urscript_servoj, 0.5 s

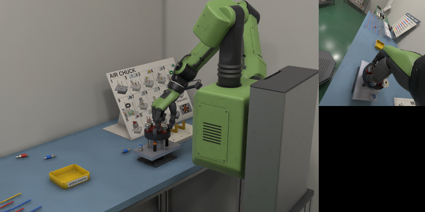R joints -30 136 120 25 86, 424 -222 142, -1 0 -100, 35 94 0, 20, tips 15 22 124, 15 71 125, 7 44 74, -10 40 66. Torso joints 651. Base. Camera -526 1095 778, 56 -76 -32, -80 -59 0
servoj([-0.5279, 2.3783, 2.0914, 0.4295, 1.5020])
rq_move(202)
set_thumb([0.015, 0.022, 0.124])
set_index([0.015, 0.071, 0.125])
set_middle([0.007, 0.044, 0.074])
set_ring([-0.010, 0.040, 0.066])
set_torso([0.651])
set_base([0.000, 0.000, 0.0000])

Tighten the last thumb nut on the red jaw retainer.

servoj([-0.5228, 2.3804, 2.0891, 0.4356, 1.5064])
set_thumb([0.015, 0.023, 0.124])
set_middle([0.006, 0.044, 0.073])
set_ring([-0.010, 0.040, 0.067])
set_base([0.000, 0.000, -0.0003])
